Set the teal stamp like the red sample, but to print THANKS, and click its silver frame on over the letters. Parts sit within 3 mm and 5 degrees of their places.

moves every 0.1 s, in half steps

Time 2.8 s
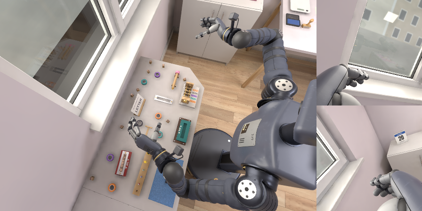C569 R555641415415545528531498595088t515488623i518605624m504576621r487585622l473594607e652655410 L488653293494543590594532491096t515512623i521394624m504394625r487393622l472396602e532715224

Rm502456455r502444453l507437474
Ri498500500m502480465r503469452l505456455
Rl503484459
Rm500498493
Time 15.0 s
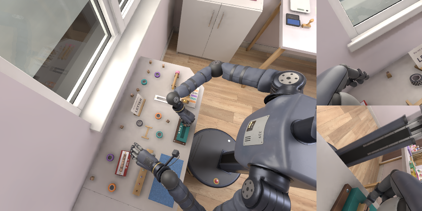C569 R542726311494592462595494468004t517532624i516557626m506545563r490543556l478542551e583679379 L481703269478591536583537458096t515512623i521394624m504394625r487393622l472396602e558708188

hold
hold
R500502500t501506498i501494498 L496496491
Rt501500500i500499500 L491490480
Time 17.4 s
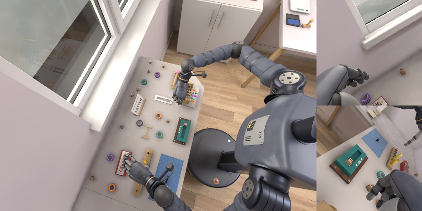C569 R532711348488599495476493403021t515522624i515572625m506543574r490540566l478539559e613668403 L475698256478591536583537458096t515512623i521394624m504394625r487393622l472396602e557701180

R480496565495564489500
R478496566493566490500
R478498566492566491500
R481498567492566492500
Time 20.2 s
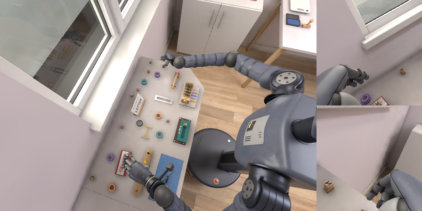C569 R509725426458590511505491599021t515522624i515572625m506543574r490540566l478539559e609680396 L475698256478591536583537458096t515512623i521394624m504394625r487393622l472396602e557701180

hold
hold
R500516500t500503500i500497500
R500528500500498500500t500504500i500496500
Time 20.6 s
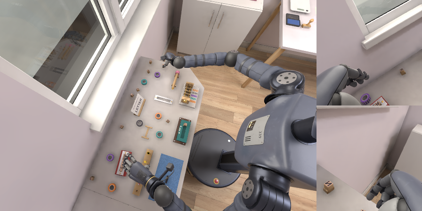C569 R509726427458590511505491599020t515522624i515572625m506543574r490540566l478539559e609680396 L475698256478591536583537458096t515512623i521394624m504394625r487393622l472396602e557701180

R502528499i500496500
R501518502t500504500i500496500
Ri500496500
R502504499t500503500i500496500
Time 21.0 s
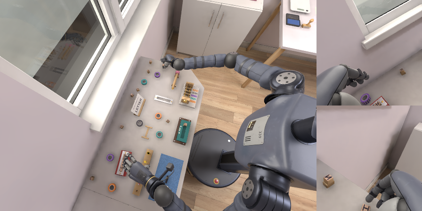C569 R509730427458590510504491599013t515527624i515567625m506543574r490540566l478539559e609681395 L475698256478591536583537458096t515512623i521394624m504394625r487393622l472396602e557701180

Rt500503500i500496500
Rt500503500i500496500
Rt499504500i500496500
Ri500495500
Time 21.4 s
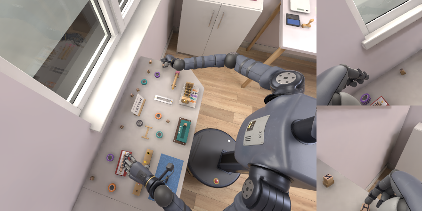C569 R510730426458590510504491599007t515531624i516562625m506543574r490540566l478539559e609681395 L475698256478591536583537458096t515512623i521394624m504394625r487393622l472396602e557701180

Rt499503500i500495500
Rt500504500i500495500
Rt500502499i500498499
Rt501506498i501494498m500500498r500500498l501500499
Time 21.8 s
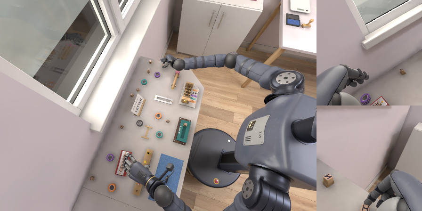C569 R510730427458590510504491599004t515532625i516559626m506543574r490540566l478539559e609681395 L475698256478591536583537458096t515512623i521394624m504394625r487393622l472396602e557701180

Rt502510497i502490496m500500497r500500497l501500497
R500490500t502511497i502490496
R501478497t501511497i502489497m500500497r500500497
R504462483500494500500i501490497m500500497r500500497l501500498
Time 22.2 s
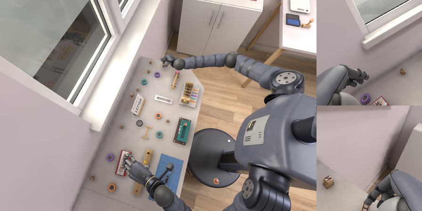C569 R510728426458590510504491599003t515533624i516558625m506543571r490540563l479539556e610681396 L475698256478591536583537458096t515512623i521394624m504394625r487393622l472396602e557701180

R509452466500488500500m500500497l501501498
R517452438500478500500t501511497m500500497r500500497l500501498e535482522
R525462415498470501500
R528474403497468499500m500500497r500500497l500500498
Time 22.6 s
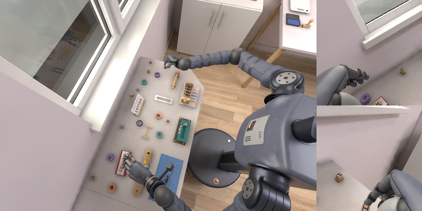C569 R513719414457590504489491599003t515533624i516558625m507544568r491540560l479540554e617678400 L475698256478591536583537458096t515512623i521394624m504394625r487393622l472396602e557701180

R528482399497468499500
R526486399497468499500m500500497r499501498l500501498
R527490397497470499500e523496508
R527492397497470499500
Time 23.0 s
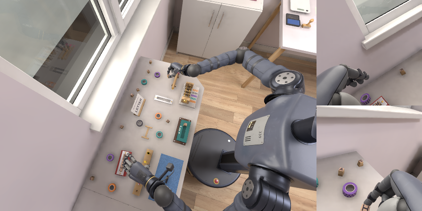C569 R519715392458590493467492594003t515533624i516558625m507544565r490541557l479541552e623677401 L475698256478591536583537458096t515512623i521394624m504394625r487393622l472396602e557701180

R526492398497470499500m500501498r500501499l500501499
R526494399497472499500
R526496399498472501500
R526496398500472500500r500502499e496510495
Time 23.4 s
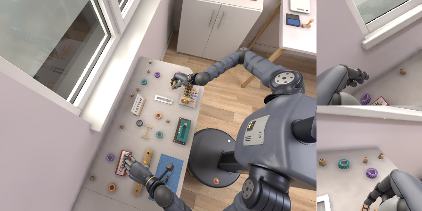C569 R524714369460590483448493585004t515533624i516558625m507545563r490542556l478542551e624679401 L475698256478591536583537458096t515512623i521394624m504394625r487393622l472396602e557701180

R526498398499472498500e488510492
R526498398497472499500e484514489
R526502398497470499500e481518486
R526504399499470498500e478520483
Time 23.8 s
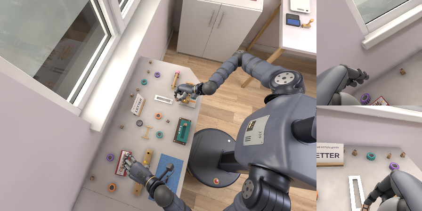C569 R530714347465590475431494572004t515533624i516558625m507545563r490543556l478542551e621682398 L475698256478591536583537458096t515512623i521394624m504394625r487393622l472396602e557701180

R526502399499470498500e473522479
R526504398497470499500e470524476
R526508398497468499500
R525512400499468498500
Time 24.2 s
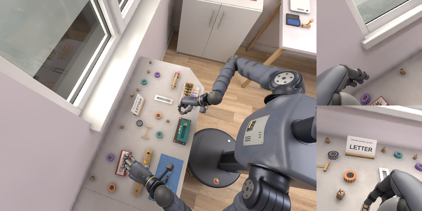C569 R536715325473590467417495555004t515533624i516558625m507545563r490543556l478542551e615688393 L475698256478591536583537458096t515512623i521394624m504394625r487393622l472396602e557701180

R523518407499468498500
R519526427497474499500
R513532449497482499500e493514483
R507528475
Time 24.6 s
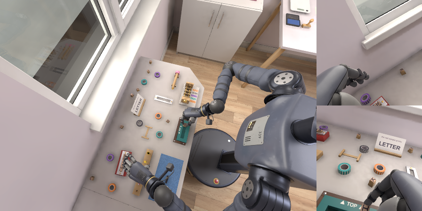C569 R540720308481590462408496538004t515533624i516558625m507545563r490543556l478542551e611693388 L475698256478591536583537458096t515512623i521394624m504394625r487393622l472396602e557701180

R501520493500498500500
R500510500
hold
hold
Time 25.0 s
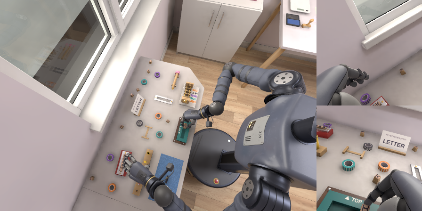C569 R540723307481590462407496537004t515533624i516558625m507545563r490543556l478542551e611693387 L475698256478591536583537458096t515512623i521394624m504394625r487393622l472396602e557701180

R503504503502496504500
R506506504505494507500
R505508502505496507500
R503508501
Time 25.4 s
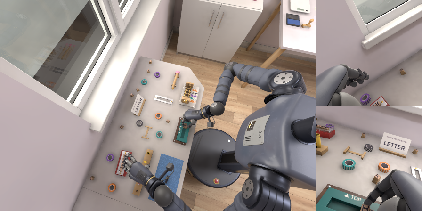C569 R541724308479591463406492534004t515533624i516558625m507545563r490543556l478542551e613694388 L475698256478591536583537458096t515512623i521394624m504394625r487393622l472396602e557701180

R499510503
R499510503
R501510502
R501508502
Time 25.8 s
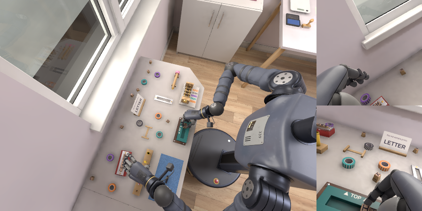C569 R541726308479591463406492534004t515533624i516558625m507545563r490543556l478542551e614694388 L475698256478591536583537458096t515512623i521394624m504394625r487393622l472396602e557701180

R501506502
hold
hold
Rt501505498i501495498
R500502500t499500500i500499500
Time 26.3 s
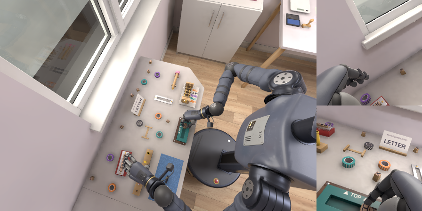C569 R541727308479591463406492534004t515533624i516558625m507545563r490543556l478542551e614694388 L475698256478591536583537458096t515512623i521394624m504394625r487393622l472396602e557701180

Rt500498500i500501500
Rt500497500i500503500
R502498499t500496500i500503499
R500494500t499491500i499509499m500500502r500499502l500499501
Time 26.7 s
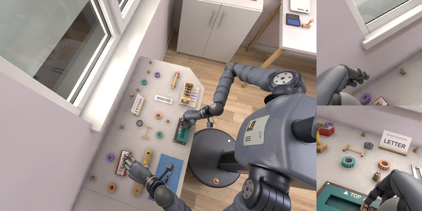C569 R541727308479591464406492535007t516531624i516561625m507545563r490543556l478542551e614694388 L475698256478591536583537458096t515512623i521394624m504394625r487393622l472396602e557701180

R499484503t499488500i499511500m500497504r500496503l501498505
R495472509500502500500t500493500m500499507r500499505l500499503
R483466531500508500500i500504500m500500506r500499503l501498506e492478517
R469466555500514500500i500501500m500500506r500501505e496470526
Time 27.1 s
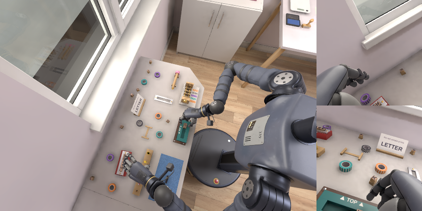C569 R539722311478591464407492537022t515521624i515572625m507543569r490541560l478540555e613692389 L475698256478591536583537458096t515512623i521394624m504394625r487393622l472396602e557701180

R457472577500520500500m500500505e504466529
R449480589500522500500r500501503l500500502e510466528
R445486595500522500500r500500502e511468526
R445490595501522502500l500500501e509472522
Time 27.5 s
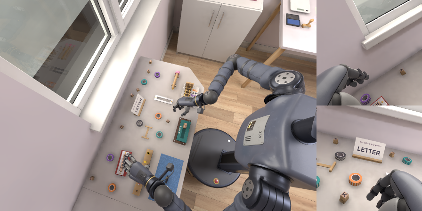C569 R529717329473591468414492550022t515521624i515572625m507543574r490541564l479539559e615685395 L475698256478591536583537458096t515512623i521394624m504394625r487393622l472396602e557701180

R446492597501522502500
R445494595500520500500r500499501
R446494597500520500500
R445496595501520502500
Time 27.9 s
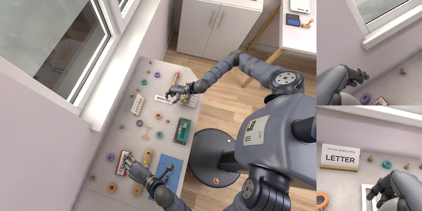C569 R517716351468591472423492563022t515521624i515572625m507543574r490540566l479539559e616680398 L475698256478591536583537458096t515512623i521394624m504394625r487393622l472396602e557701180

R445498595501520502500e490482507
R445500595501520502500
R444500598501520502500
R445500595500520500500
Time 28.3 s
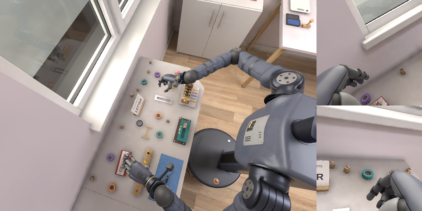C569 R505715372463590477433491574022t515521624i515572625m507543574r490540566l479539559e613677399 L475698256478591536583537458096t515512623i521394624m504394625r487393622l472396602e557701180

R445502595500522500500
R445504595503522501500e464490492
R445506595503522501500
R445508595501522502500
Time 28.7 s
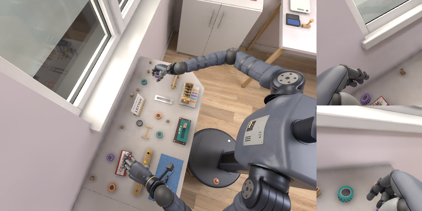C569 R493716393460590484445491583022t515521624i515572625m507543574r490540566l479539559e605675397 L475698256478591536583537458096t515512623i521394624m504394625r487393622l472396602e557701180

R445514591501522502500
R449520585502522499500
R459526568502520499500
R472532547501514502500
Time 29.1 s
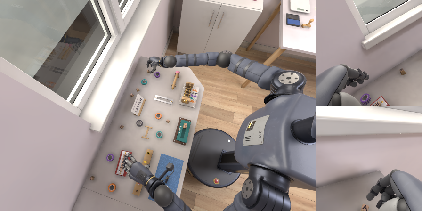C569 R483720411459590490459491591022t515521624i515572625m507543574r490540566l479539559e594675391 L475698256478591536583537458096t515512623i521394624m504394625r487393622l472396602e557701180

R486528523
R497520508
R500510500502502499500
hold
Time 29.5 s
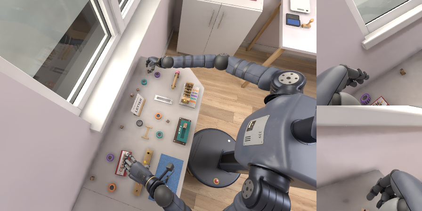C569 R481725414458590491461491592022t515521624i515572625m507543574r490540566l479539559e592676389 L475698256478591536583537458096t515512623i521394624m504394625r487393622l472396602e557701180

hold
hold
R501514502500496500500t500503500i500496500
R500526504500494500500t500504500e499502498
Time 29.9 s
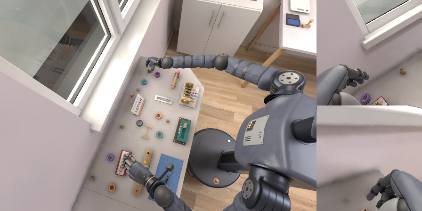C569 R481726414458590491461490591021t515522624i515571625m507543574r490540566l479539559e591676388 L475698256478591536583537458096t515512623i521394624m504394625r487393622l472396602e557701180

R499528503500496500500i500496500e498500496
R498518501t500503500i500496500
R500508500500498500500t500503500i500496500
R502502499i500495500
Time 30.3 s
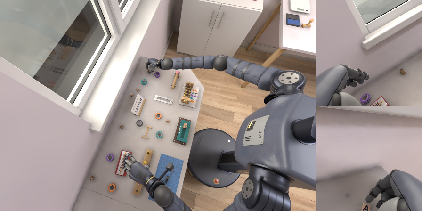C569 R481730415458590490459491591014t515526624i515566625m507543574r490540566l479539559e591677388 L475698256478591536583537458096t515512623i521394624m504394625r487393622l472396602e557701180

Rt499503500i500495500
R500502500t499503500i500495500
Rt500503500i501495500
Rt500503500i500495500
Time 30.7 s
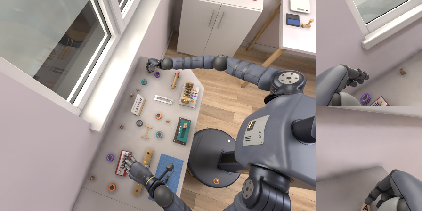C569 R481730415458590490458491590008t515529624i515561625m507543574r490540566l479539559e591677388 L475698256478591536583537458096t515512623i521394624m504394625r487393622l472396602e557701180

Rt500503500i500495500
Rt500504500i500495500
Rt500502500i500497499
Rt501506498i501493497m500500498r500500498l500500499
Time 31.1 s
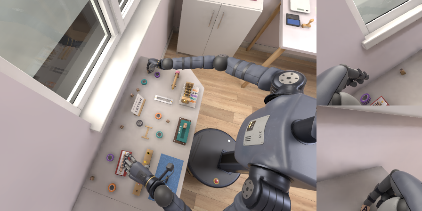C569 R481730415458590490458490590005t515531625i516558626m507543574r490540566l479539559e591677388 L475698256478591536583537458096t515512623i521394624m504394625r487393622l472396602e557701180

R500498500t501510497i502489496m500500497r500500497l501500497
R500490500t501511497i502490496m500500497
R503478497t501512497i502489497m500500497r500500497l501501497
R511462484500496500500m500500497r500500497l501500497
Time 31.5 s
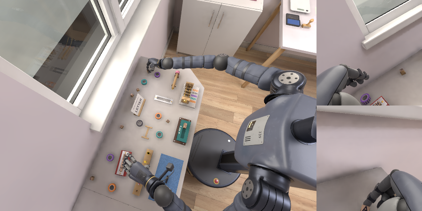C569 R481728414458590490458491590004t515531624i516556625m507543571r490540563l479539556e591676389 L475698256478591536583537458096t515512623i521394624m504394625r487393622l472396602e557701180

R519450468500492500500m500500497
R532454443500486500500i501489496m500500497r500500497l500500498
R544464420498482501500
R550474409498480501500m500500497r500501497l500501498e551500528
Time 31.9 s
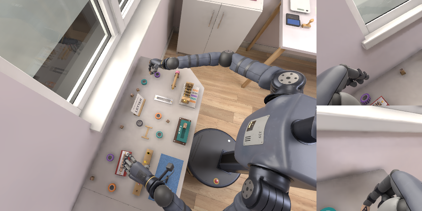C569 R487719403459590487450490586004t515531624i516556626m507544567r491540559l479540554e600676394 L475698256478591536583537458096t515512623i521394624m504394625r487393622l472396602e557701180

R548480405500480500500
R550488404499480498500t502511497m500500497r499501498l500501498
R550490404499480498500
R550492404500480500500
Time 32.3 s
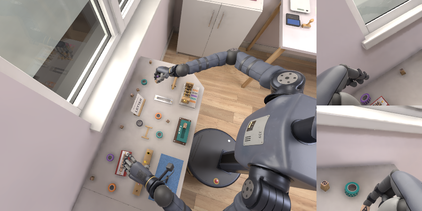C569 R498715382461590481439490578004t515531624i516556626m507544564r490541557l479541552e609677398 L475698256478591536583537458096t515512623i521394624m504394625r487393622l472396602e557701180

R552494404500480500500m500501499r500502499l500501499e523502508
R552496404499480498500
R550494404497482499500
R550498403497482499500
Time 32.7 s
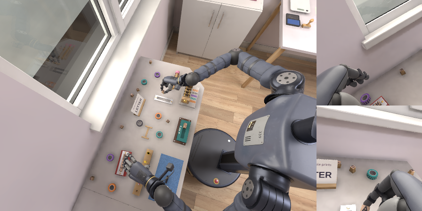C569 R509714361464590476428490569004t515531624i516556626m507545563r490543556l478542551e613678399 L475698256478591536583537458096t515512623i521394624m504394625r487393622l472396602e557701180

R550500404500482500500
R550500404500482500500e496514491
R550500404499482498500e492514491
R548502405499480498500e489518485
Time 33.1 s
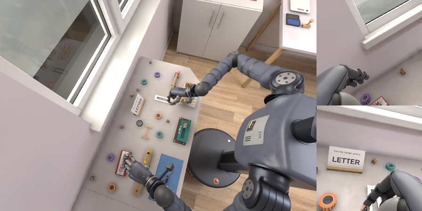C569 R520714341468590471420490559004t515531624i516556626m507545563r490543556l478542551e613682397 L475698256478591536583537458096t515512623i521394624m504394625r487393622l472396602e557701180

R550504404500480500500e487522480
R550506404500480500500
R550508404500480500500
R547514408500480500500
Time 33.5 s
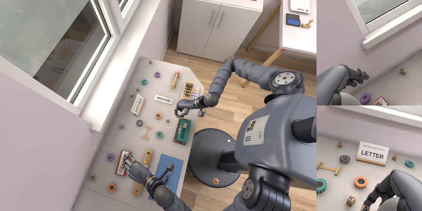C569 R531715320472590467412490547004t515531624i516556626m507545563r490543556l478542551e610688391 L475698256478591536583537458096t515512623i521394624m504394625r487393622l472396602e557701180

R545520413499480498500e482530469
R535526430499482498500e489524474
R525530452500488500500e498520481
R514528477500494500500
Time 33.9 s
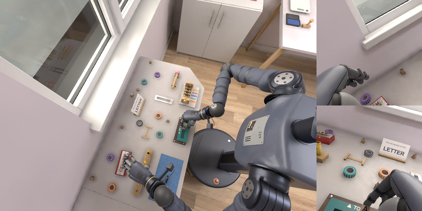C569 R539720304477591464407490536004t515531624i516556626m507545563r490543556l478542551e607694385 L475698256478591536583537458096t515512623i521394624m504394625r487393622l472396602e557701180

R506522493
hold
hold
R500500500
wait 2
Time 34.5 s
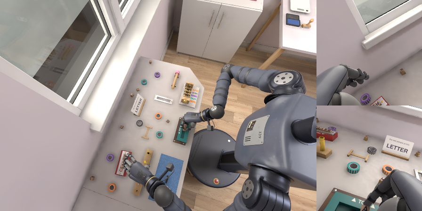C569 R539723304477591464407491535004t515531624i516556626m507545563r490543556l478542551e608695385 L475698256478591536583537458096t515512623i521394624m504394625r487393622l472396602e557701180

R498502501499500498500
R497502503
R499504503499500498500
R501508502
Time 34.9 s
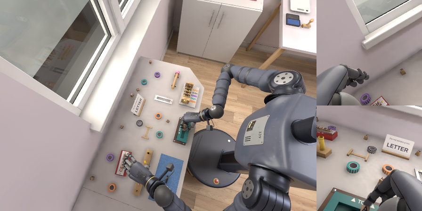C569 R539724304479591464407492535004t515531624i516556626m507545563r490543556l478542551e608695385 L475698256478591536583537458096t515512623i521394624m504394625r487393622l472396602e557701180

R500510500
R501512502
R501510502
R501508502
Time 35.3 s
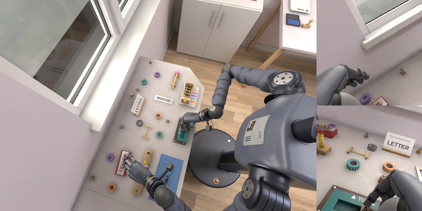C569 R539726304479591463407492535004t515531624i516556626m507545563r490543556l478542551e610695385 L475698256478591536583537458096t515512623i521394624m504394625r487393622l472396602e557701180

R501504502
hold
hold
hold
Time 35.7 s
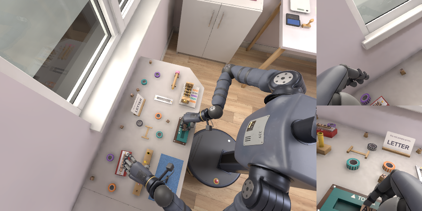C569 R539727304479591463407492535004t516531624i516556626m507545563r490543556l478542551e610695385 L475698256478591536583537458096t515512623i521394624m504394625r487393622l472396602e557701180

R500502500t500506498i501495498 L500488500
Rt499500500i500499500 L500476500
Rt500498500i500501500 L500462500
Rt500497500i500502500 L500456500
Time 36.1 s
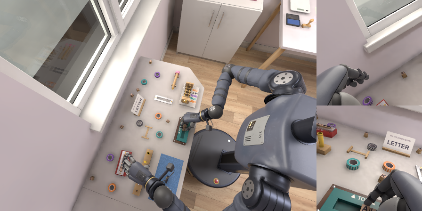C569 R539727304479591463407492535006t516531624i516558626m507545563r490543556l478542551e610695385 L475692256478591536583537458096t515512623i521394624m504394625r487393622l472396602e554700180

R500500500t500495500i500503499 L500464500
R500496500t500491500i499511499m500500502r500499502l500499501 L500478500
R500486500t499486500i499513499m500499505r500497503l500498505 L500490500
R500476500t499491500i499510500m500499504r500498506l500499504
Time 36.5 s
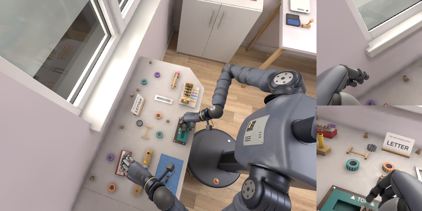C569 R539725304479591463407492535022t515520624i515569625m507544566r490541558l478540553e610695385 L475688256478591536583537458096t515512623i521394624m504394625r487393622l472396602e551698179

R500458500t500499500m499499507r500499504l501498504
R500444500m499500506r500500503l501499504e471480504
R500430500m499500506r500500502l501499504e465474504
R499426498t500502500m500500502r500500502e461474501
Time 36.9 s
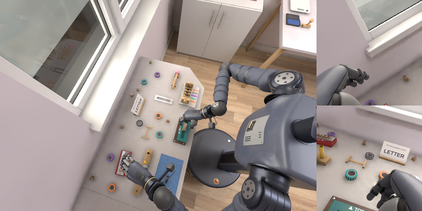C569 R539712304479591463407492535022t515521624i515572625m506543573r490540563l479539558e605692386 L475688256478591536583537458096t515512623i521394624m504394625r487393622l472396602e551698179

R501434497m500500502r500500502
R502448499r500500502l500500501
R500466500r500500502
R498480501
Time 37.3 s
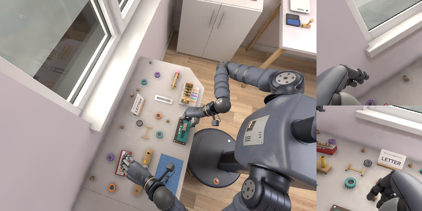C569 R539702304479591463407492535021t515522624i515572625m506543574r490540565l479539559e599688385 L475688256478591536583537458096t515512623i521394624m504394625r487393622l472396602e551698179

hold
hold
hold
R500504500 L503504501
R500518500e498516501 L501518502e501518502
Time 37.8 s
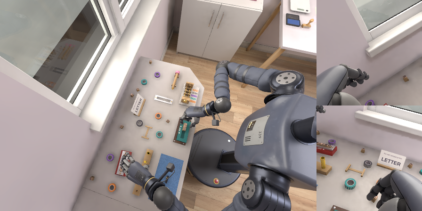C569 R539702304479591463407492535021t515522624i515572625m506543574r490540566l479539559e598688385 L475689256478591536583537458096t515512623i521394624m504394625r487393622l472396602e551698179

R503534501e498532501 L500534500e500536500
R501544502e498544501 L500544500e500544500
R500540500e497542499 L500540500e497542499
R500528500e497530499 L500528500e498530501
